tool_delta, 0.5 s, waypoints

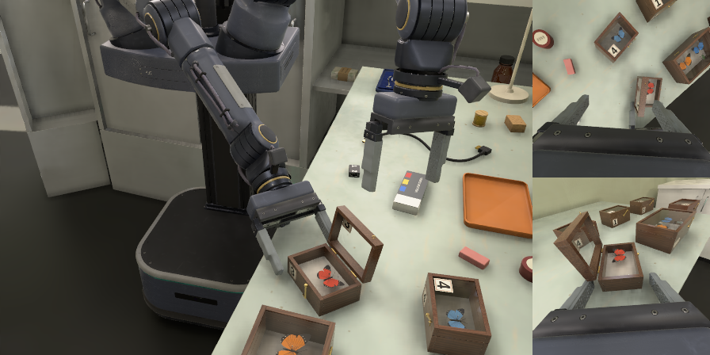R 62 540 569, 39 43 -82, -90 0 -43, 95. L 195 393 576, -7 97 -24, -89 -17 -42, 110. Camera 561, 0 56 83, 100 1 0

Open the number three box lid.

R500501479500500500500 L500499452500499500500
